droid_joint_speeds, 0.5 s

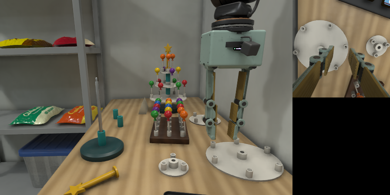R joints 53 60 80 1 41 -54, 582 -734 101, 0 2 -100, 0 100 2, 42. Torso joints 221. Base. Camera 125 -542 296, 97 1 -23, 0 -100 -3

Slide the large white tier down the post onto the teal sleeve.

[0.05, 0.22, -0.39, 0.00, 0.17, -0.05, 0.76, 0.000, 0.000, 0.000, 0.000]
